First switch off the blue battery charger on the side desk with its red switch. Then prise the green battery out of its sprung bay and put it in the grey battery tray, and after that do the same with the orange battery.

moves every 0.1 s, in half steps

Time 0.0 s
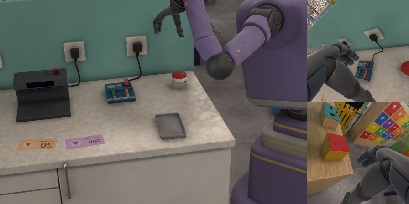C527 R551635802501600500418500557083t517489604i526592607m507592607e621606845 L511657700499600500582501443083t517511604i526408607m507408607e552667640

R503498501 L503496501t500499500i500501500m500501500
L490504507503508501500t500496501i500505500m500505500
L469516514506518504500
L452526519510526507500t500495501i500505500m500505500
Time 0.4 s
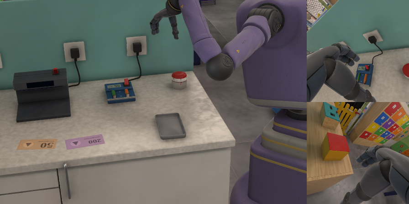C527 R551635802501600500418501557083t517489604i526592607m507592607e621606845 L506660702498600503577503436080t517507605i526413607m507413607e552668640

L444528522512530508500t500493501i500502500m500501500
L442530523512532508500t500487502i500506501m500503501
L441530526512532508500t500501500i500501500m500501500
L441528526512534508500
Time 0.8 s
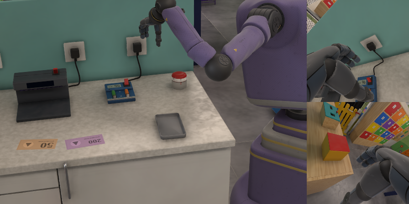C527 R551635802501600500418501557083t517489604i526592607m507592607e621606845 L492667708495599513559513420070t517501606i526416607m507416607e551669641

L441530526511534506500t500505499
L447528523510528507500
L458522519510524507500
L467518515509522505500e492398501
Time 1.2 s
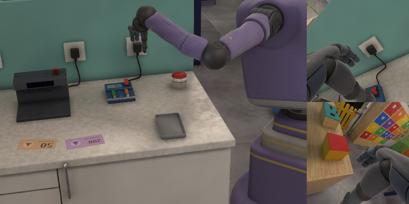C527 R551635802501600500418501557083t517489604i526592607m507592607e621606845 L481673713495598521540521411074t517504606i526415607m507415607e548658642

L465518511506518504500e486380513
L464518512506516504500e475396533
R504498500 L464522518509520505500e462428547
L462520519507520506500e457462552
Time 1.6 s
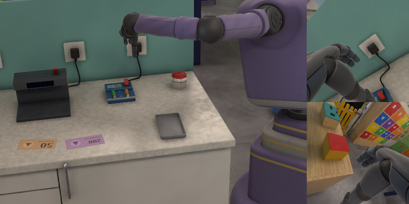C527 R551635802501600500418501557083t517489604i526592607m507592607e621606845 L472677715495596526527526407074t517504606i526415607m507415607e544638647

L463518516507522506500e454484555
L468518516509520505500e454496555
L481512513506512504500e469502538
Le488500516
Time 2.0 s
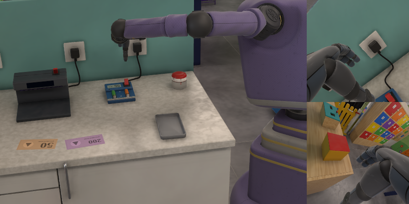C527 R551635802501600500418501557083t517489604i526592607m507592607e621606845 L466681718495595530516531406074t517504606i526415607m507415607e536636657

hold
L506494499500500500500
hold
R503500501 L504498500
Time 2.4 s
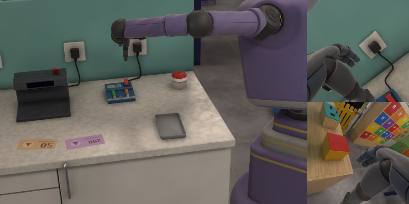C527 R551635802501600500418500557083t517489604i526592607m507592607e621606845 L466681719495595530515531406074t517504606i526415607m507415607e536636657

R501508502e491516504 L503508501e495520502
R499524503e484536509 L503524501e493542499
R499540503e479550512 L501540502e492556497
R502550504499500498500e480554513 L501548502e492558497
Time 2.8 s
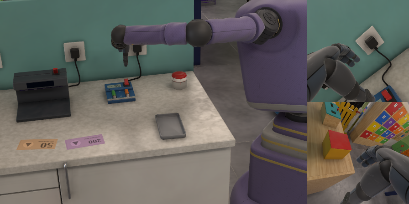C527 R551641802501600500418501557083t517489604i526592607m507592607e619612847 L466686719495595530516531406074t517504606i526415607m507415607e535643656

R503548501e480554513 L503546501500500500500e492556497
R503542501e481550513 L504540498e493554499
R504536500e483546510 L504532500e495550498
R504536500e483546510 L504534500e495550498
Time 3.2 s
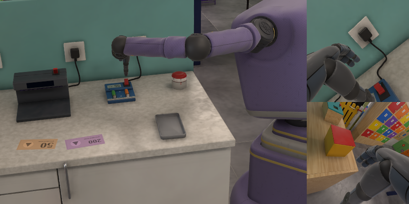C527 R550652802502600500418501557083t517489604i526592607m507592607e615622849 L466698719495595530516530406074t517504606i526415607m507415607e535655654

R504540500e481548511 L504538500e495552498
R504538498e480546509 L504534500e495550498
R504532498e482542508 L504528500e495546498
R506528499e484538507 L505526498e496542500
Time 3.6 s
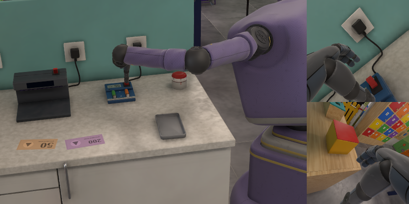C527 R551660802502600500418501557083t517489604i526592607m507592607e611632852 L466706719495595530516530406074t517504606i526415607m507415607e535667653

R508522499501500502500e485534506 L505520498e497542499
R507510497e487528501 L506508499501500502500e497536499
R505500498 L506498499
hold
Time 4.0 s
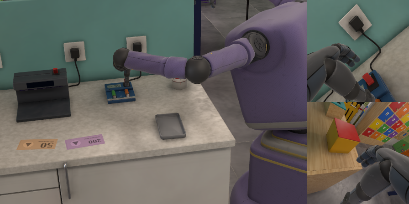C527 R551662802501600500418500557083t517489604i526592607m507592607e609637852 L466708719495595531516531406074t517504606i526415607m507415607e535675651

hold
hold
hold
hold
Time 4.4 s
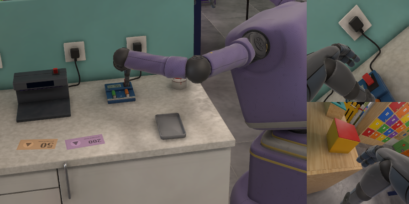C527 R551662802501600500418500557083t517489604i526592607m507592607e609636852 L466708719495595531516531406074t517504606i526415607m507415607e535674651

L504496500
hold
hold
hold
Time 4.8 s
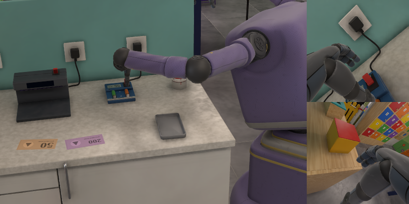C527 R551662802501600500418500557083t517489604i526592607m507592607e609636852 L466708719495595531516531406074t517504606i526415607m507415607e535674651

L506498499
L517500499
L527502497
L521500497
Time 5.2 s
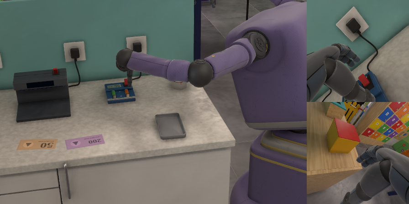C527 R551662802501600500418501557083t517489604i526592607m507592607e609636852 L469709718495595531516531406074t517504606i526415607m507415607e537677649

hold
hold
hold
hold
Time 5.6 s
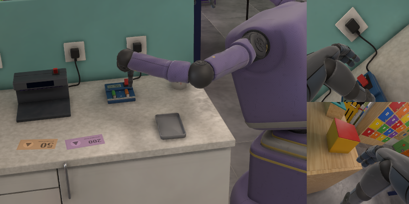C527 R551662802501600500418501557083t517489604i526592607m507592607e609636852 L470709718495595531516531406074t517504606i526415607m507415607e537678649

hold
L506496499
L508494499
L508492499
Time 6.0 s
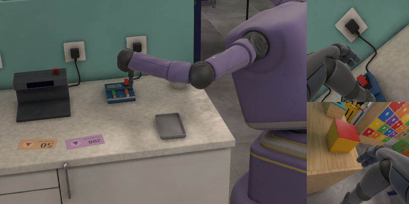C527 R551662802501600500418501557083t517489604i526592607m507592607e609636852 L470709718495595531516531406074t517504606i526415607m507415607e538679649

hold
hold
hold
L504500500
